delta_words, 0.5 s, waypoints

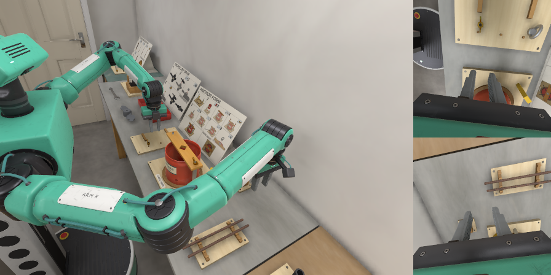R 225 534 497, 1 100 1, -87 1 -50, 39. L -206 601 888, -1 100 -1, 90 1 43, 24. Base. Camera 768, 5 58 81, 100 -8 0

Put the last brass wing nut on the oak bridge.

R away 1 L left 60 down 105 away 71 ccw 8 close 4
